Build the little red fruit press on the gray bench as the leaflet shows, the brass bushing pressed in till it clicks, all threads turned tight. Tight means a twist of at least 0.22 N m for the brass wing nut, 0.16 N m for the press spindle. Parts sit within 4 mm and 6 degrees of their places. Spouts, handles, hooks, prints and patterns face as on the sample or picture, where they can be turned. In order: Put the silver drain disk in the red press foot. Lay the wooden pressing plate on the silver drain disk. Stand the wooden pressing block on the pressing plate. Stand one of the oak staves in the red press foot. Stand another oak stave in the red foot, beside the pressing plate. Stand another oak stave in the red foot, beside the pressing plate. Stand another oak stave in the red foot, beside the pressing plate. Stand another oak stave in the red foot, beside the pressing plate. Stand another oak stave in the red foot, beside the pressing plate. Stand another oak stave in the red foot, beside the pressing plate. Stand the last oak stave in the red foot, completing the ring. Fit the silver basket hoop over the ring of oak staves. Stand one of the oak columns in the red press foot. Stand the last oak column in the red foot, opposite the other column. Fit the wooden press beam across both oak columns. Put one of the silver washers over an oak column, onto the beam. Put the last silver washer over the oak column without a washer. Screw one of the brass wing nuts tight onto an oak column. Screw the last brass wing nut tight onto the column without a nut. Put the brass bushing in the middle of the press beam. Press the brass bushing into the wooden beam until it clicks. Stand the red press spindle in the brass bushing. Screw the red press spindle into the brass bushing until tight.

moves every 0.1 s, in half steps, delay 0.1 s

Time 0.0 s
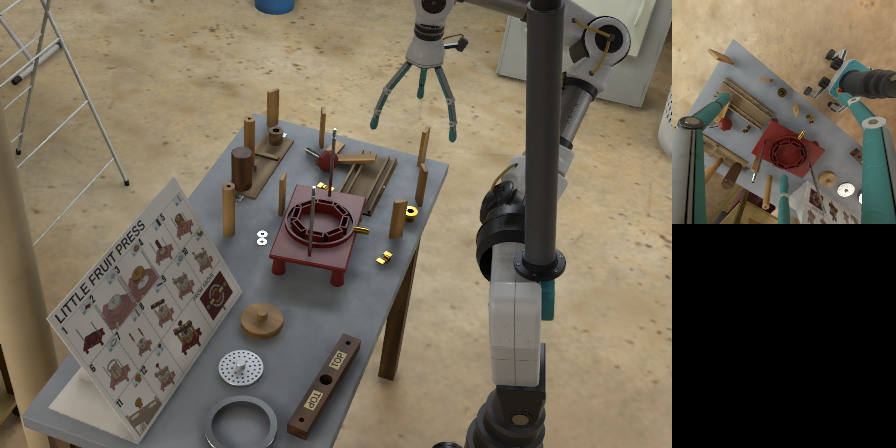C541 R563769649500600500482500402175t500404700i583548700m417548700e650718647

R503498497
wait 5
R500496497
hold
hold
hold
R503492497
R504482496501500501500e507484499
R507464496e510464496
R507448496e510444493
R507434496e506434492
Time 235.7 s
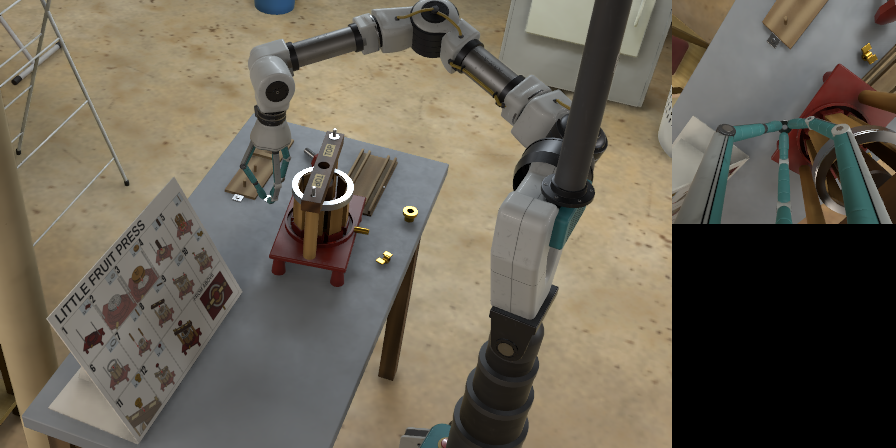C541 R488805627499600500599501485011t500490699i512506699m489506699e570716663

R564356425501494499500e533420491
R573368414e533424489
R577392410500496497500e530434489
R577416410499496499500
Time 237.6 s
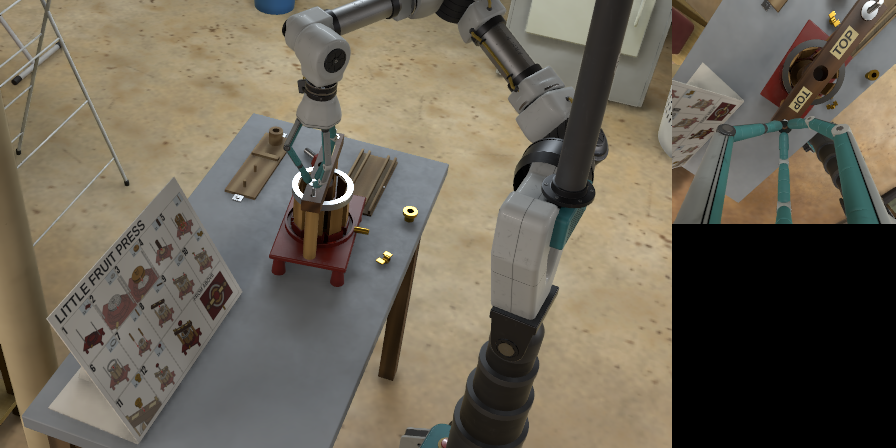C541 R510777602500600499599500490011t500490699i512506699m489506699e577700660

R502512493
R500512494
R502512496
R502512496
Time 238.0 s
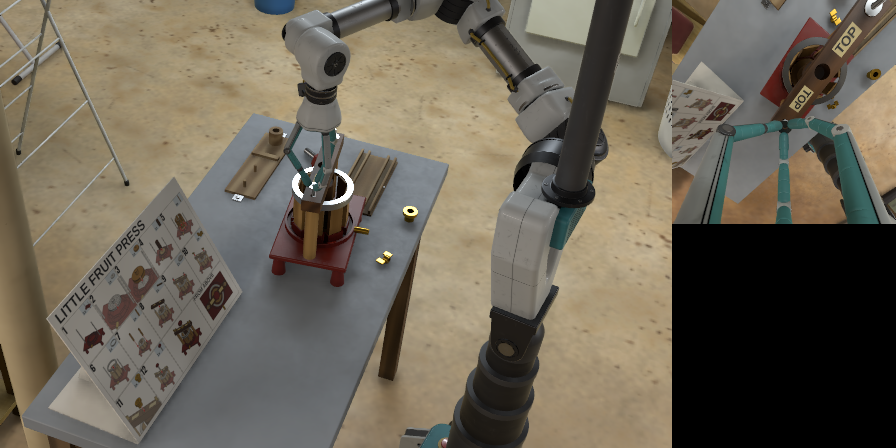C541 R510779601500600499599500490011t500490699i512506699m489506699e577701660

R503514497
R500514497
R500514497
R500512497
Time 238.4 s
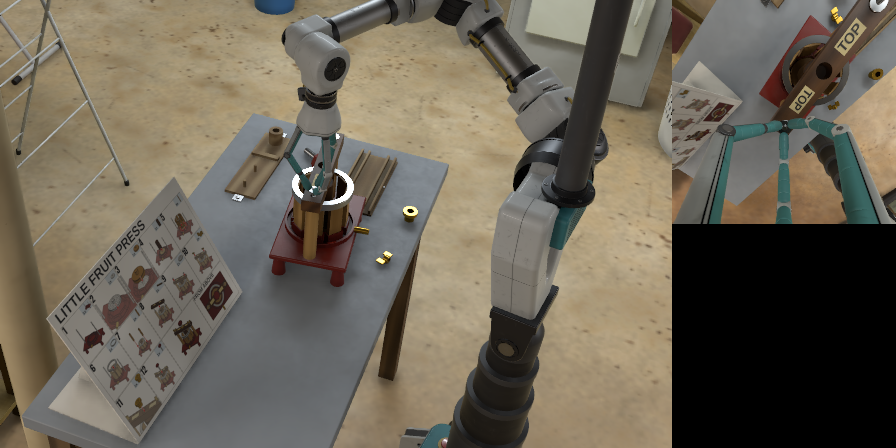C541 R510782601500600500599500490011t500490699i512506699m489506699e576702660

R502512496
R502510496t500505498i492496497m507496497
R500508497t500499499i497499499m502499499
R500504497t500492500i503503500m495503500
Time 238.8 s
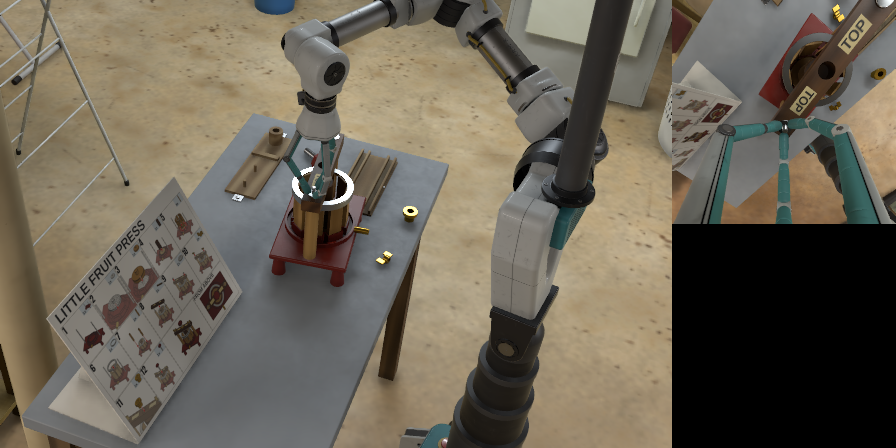C541 R510784601500600499599500490011t500490699i512506699m489506699e576703661

Rt500490501i505504501m493504501
Ri507505501m493505501
Rm496502501
Ri501501500m499501500
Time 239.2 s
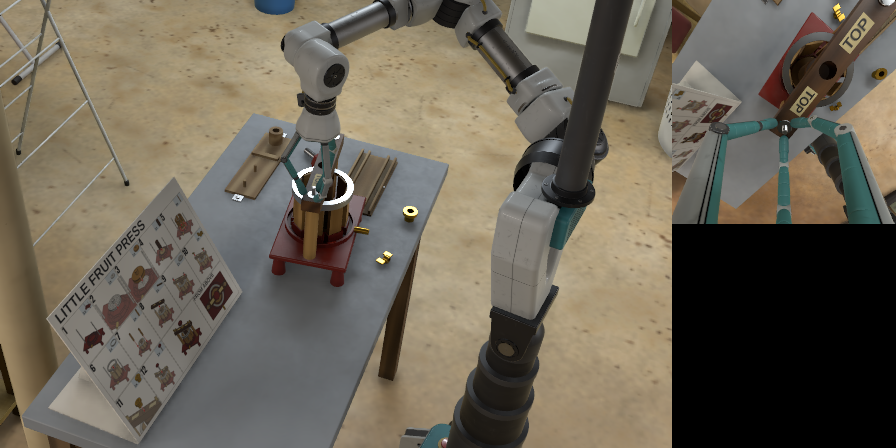C541 R510784601500600499599500490027t500480700i517510700m483510700e576703661

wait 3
R501494499
R501480499
R503464497t500497500i502501500m498501500
R510454499m497501500
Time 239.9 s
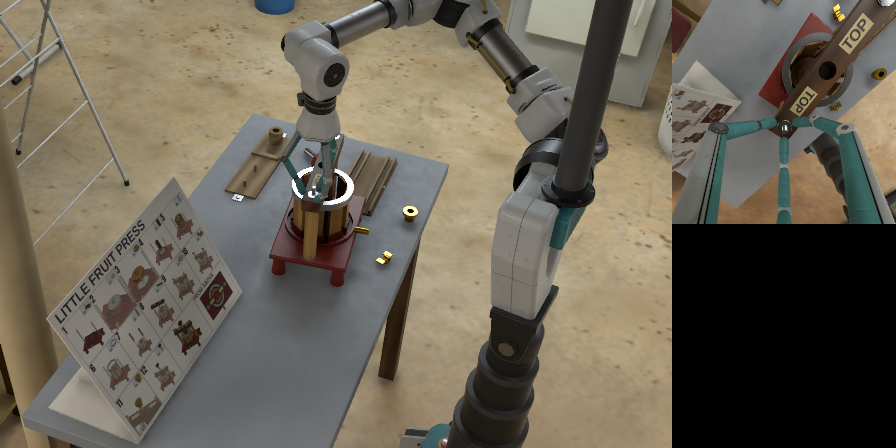C541 R510783601500600499599500490028t500480700i518511700m482510700e576702661

R523454501501504499500t500497500i502501500e524478505
R549464509501508499500e546476520
R580482519500514500500
R609514527500522500500
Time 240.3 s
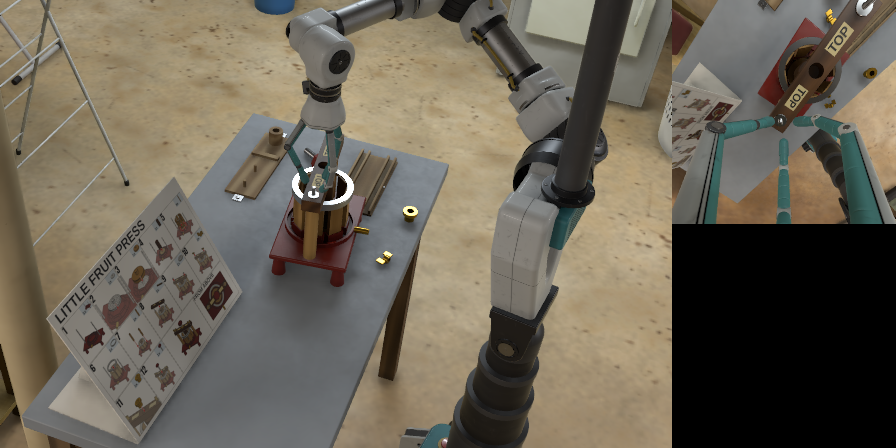C541 R515776602500600500599500487034t500476700i520512700m480511700e583698663

R630544532500528500500
R632576534500534500500
R623602531499536499500
R605626523500538497500e559546549
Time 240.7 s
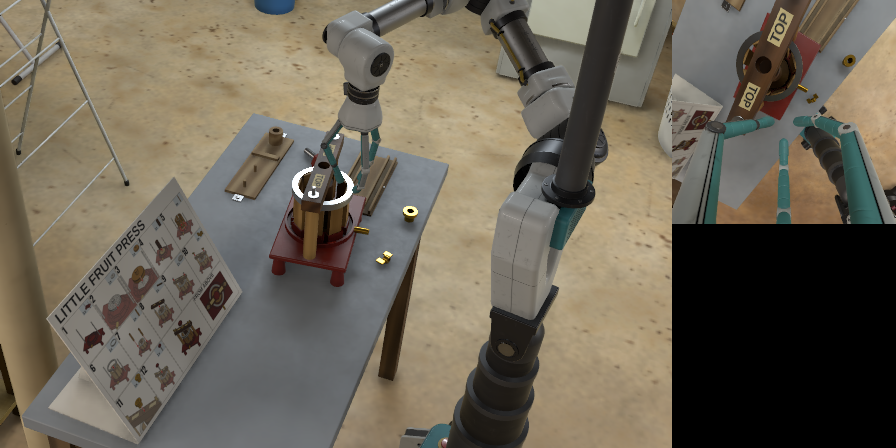C541 R535784608499600500596501471034t500476700i520512700m480511700e598702673

R587640518500538497500e538550538
R565650511501536499500
R548654508500534500500
R531644504500528500500
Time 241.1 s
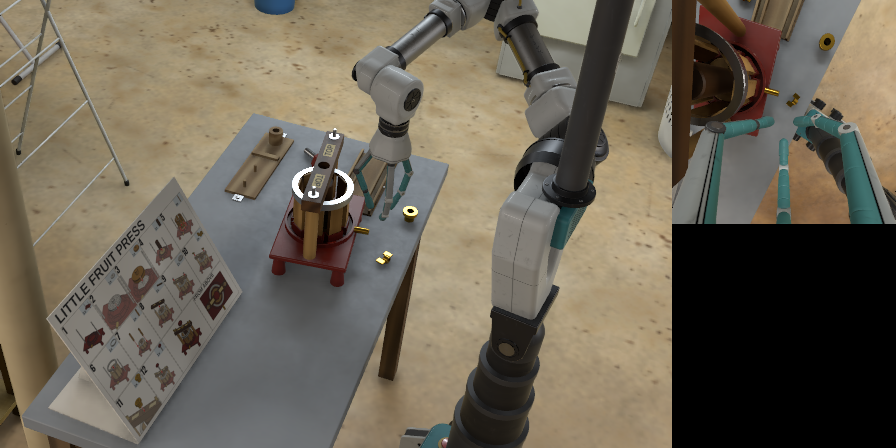C541 R549808611500600500587500451034t500476700i520512700m480511700e601711678

R520626501500522500500e474560510
R510594499500514500500e477544505
R506566497500508500500
R503536497
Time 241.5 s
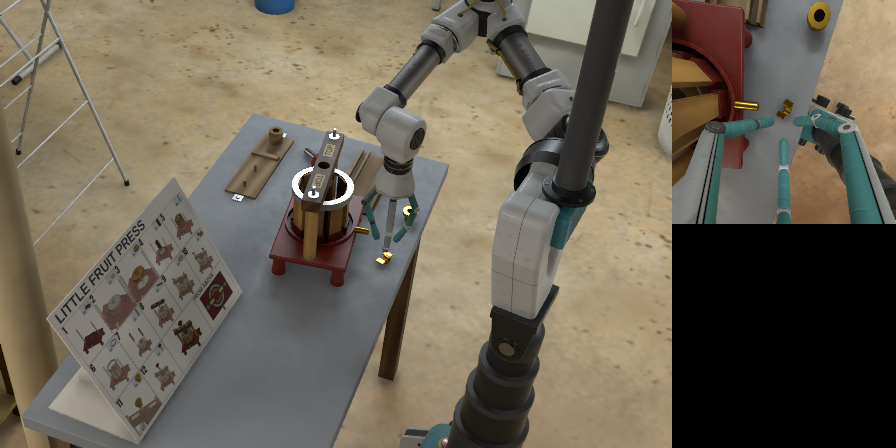C541 R552828612500600500581500441034t500476700i520512700m480511700e596719679

R500516497
hold
R500500497
hold
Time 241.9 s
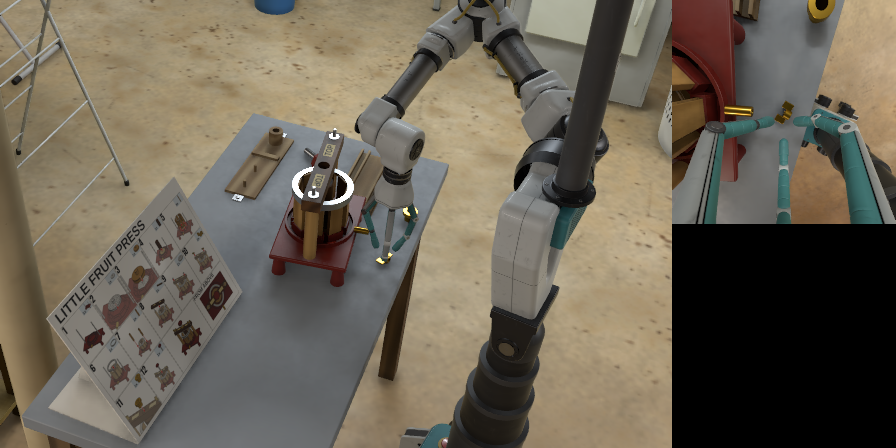C541 R552832612500600500580500440034t500476700i520512700m480511700e595720679

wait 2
R505504512
R510510526
R514518539
R515522543e554530526
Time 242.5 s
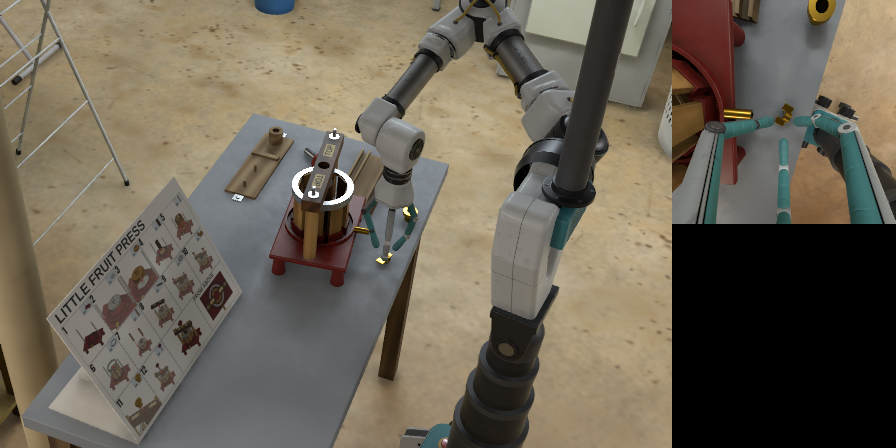C541 R553833615500600500580500440034t500476700i520512700m480511700e599722681

R511524533e540536520
R508524517501498499500e528542518
R506516503e512528510
R507510496
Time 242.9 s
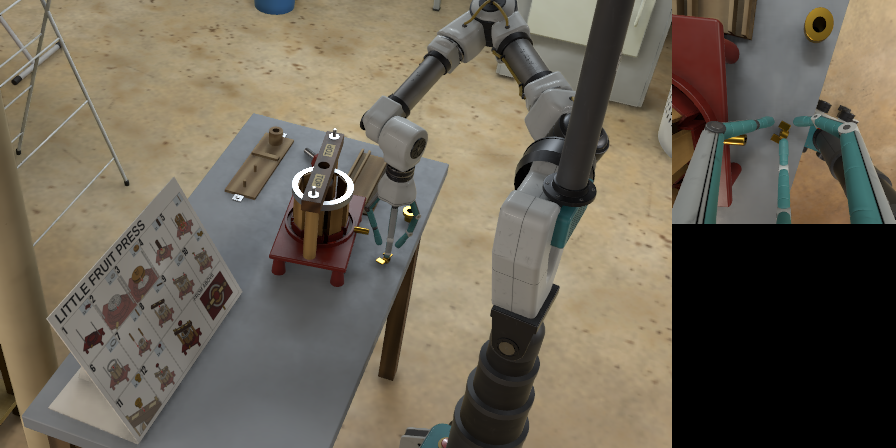C541 R555837620500600500581500441032t500476700i520512700m482511698e604727684

R507502493
R510500491m496502502
R509500489
R510500488m495505503
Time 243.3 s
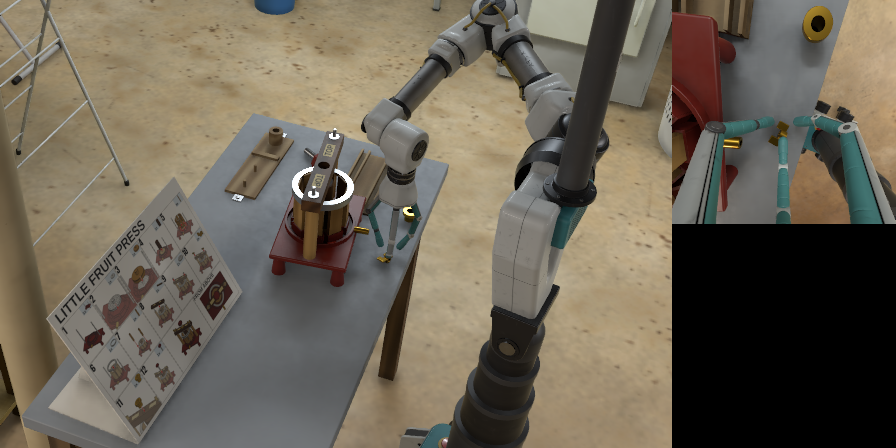C541 R556837620500600500581500441031t500476700i520512700m482508698e604728684

R512502489m495506503
R512502489m495508503
R513506491
R512504492m500504501
